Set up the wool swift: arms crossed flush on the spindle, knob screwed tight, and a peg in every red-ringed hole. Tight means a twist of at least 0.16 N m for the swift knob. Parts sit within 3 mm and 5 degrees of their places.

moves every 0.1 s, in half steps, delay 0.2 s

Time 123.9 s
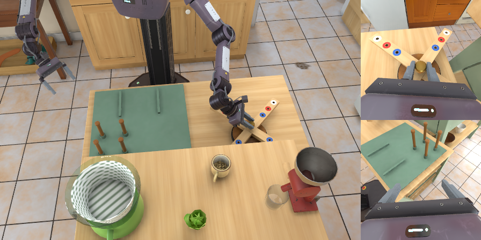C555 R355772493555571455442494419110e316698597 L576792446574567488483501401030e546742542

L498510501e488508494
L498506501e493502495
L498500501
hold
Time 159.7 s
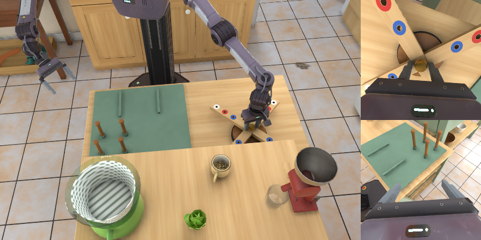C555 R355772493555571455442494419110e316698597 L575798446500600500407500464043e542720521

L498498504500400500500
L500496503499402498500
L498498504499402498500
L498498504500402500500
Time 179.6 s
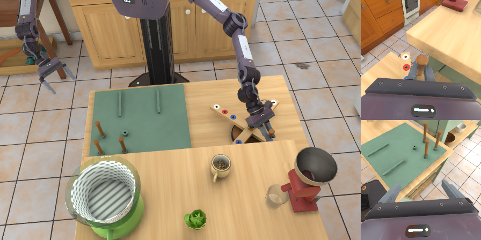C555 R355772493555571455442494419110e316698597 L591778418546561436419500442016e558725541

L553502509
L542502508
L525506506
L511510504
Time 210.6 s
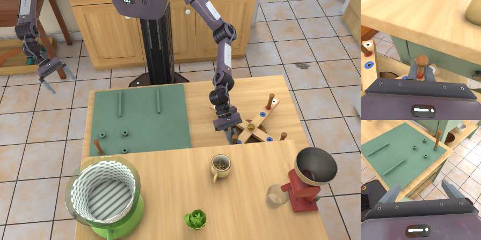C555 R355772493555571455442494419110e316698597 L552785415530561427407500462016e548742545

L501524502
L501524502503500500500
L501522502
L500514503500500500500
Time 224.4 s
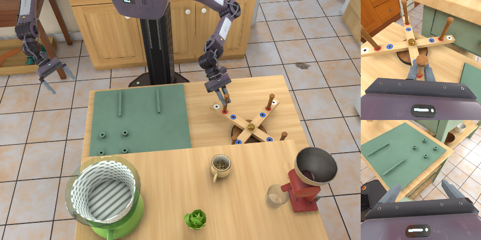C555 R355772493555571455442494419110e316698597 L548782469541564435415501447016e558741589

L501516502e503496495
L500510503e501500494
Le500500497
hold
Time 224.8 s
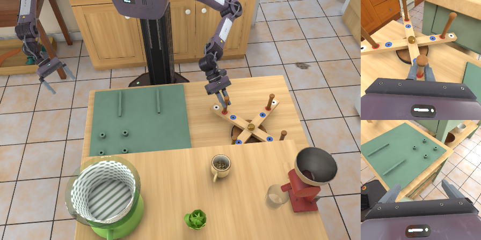C555 R355771493555571455442494419110e316698597 L548785469541564435415501447016e559739588

hold
L500510503
L500518503
L500522503
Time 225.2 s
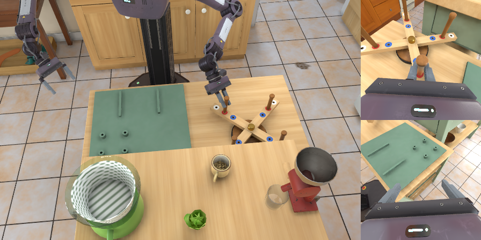C555 R355772493555571455442494419110e316698597 L548785469541564435415501447016e559739588

L501524502
L501524502
L500522503
L500514503
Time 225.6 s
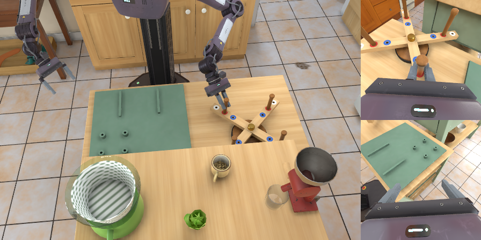C555 R355772493555571455442494419110e316698597 L548788469541564435415501447016e561738586

L501502502
L501496502
L500492503501500502527
L500490503
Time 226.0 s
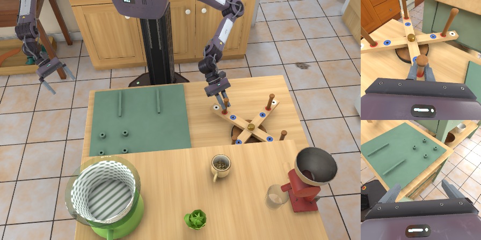C555 R355772493555571455442494419110e316698597 L548788468541564435415501447016e561737586

hold
hold
hold
hold
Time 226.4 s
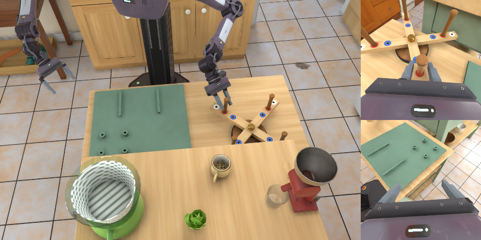C555 R355772493555571455442494419110e316698597 L548787469541564435415501447043e560738587

hold
hold
L499498506
L493492513
L484484525e504492512
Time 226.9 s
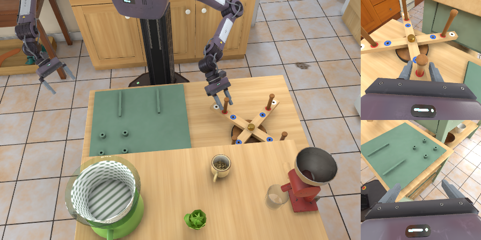C555 R355772493555571455442494419110e316698597 L548787469541564435415501447043e560738587

L472474538498502501500e509482518
L457468542497506500500e517470512
L435464524499512498500e520472489
L417466502500518500500e517484466
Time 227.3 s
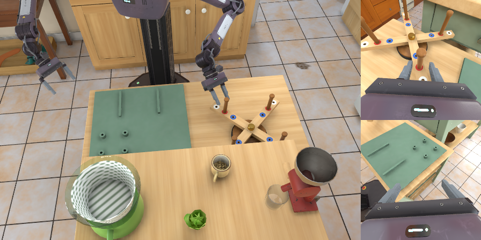C555 R355772493555571455442494419110e316698597 L543783475540564434415500448043e561736590

L411468481497524500500e509498457
L412472473496526501500
L416474472496526501500
L424476476497524500500
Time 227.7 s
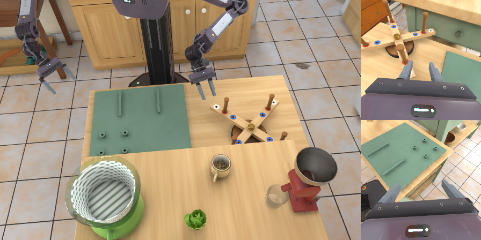C555 R355772493555571455442494419110e316698597 L525776474530563428408500462043e565731584

L437480482498518501500
L450484486498514501500
L467490491498512501500
L479494496498508501500
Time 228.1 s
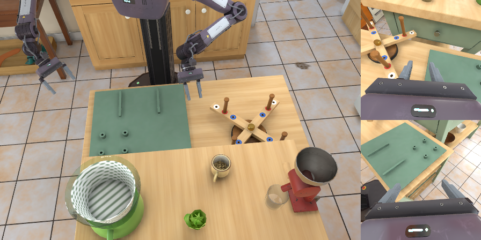C555 R355772493555571455442494419110e316698597 L509771469518561423403499476043e563735576

L492496499
hold
L501500502
hold
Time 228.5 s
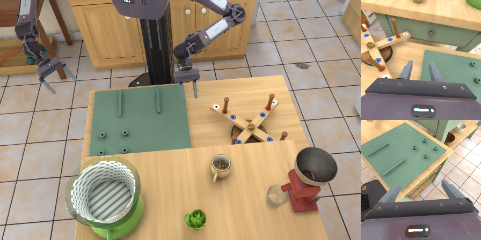C555 R355772493555571455442494419110e316698597 L505770467514561422402499481043e562737574

hold
hold
hold
hold
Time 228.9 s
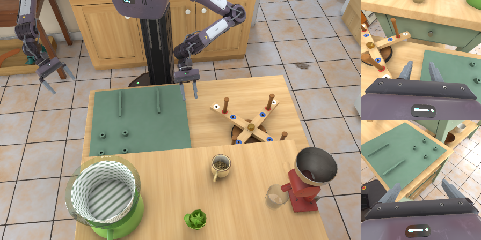C555 R355772493555571455442494419110e316698597 L505770467514561422402499481043e561737574

hold
hold
hold
hold
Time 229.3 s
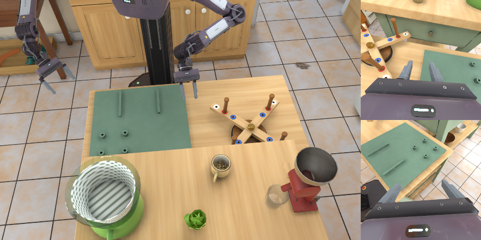C555 R355772493555571455442494419110e316698597 L505770467514561422402499481043e561737574

done
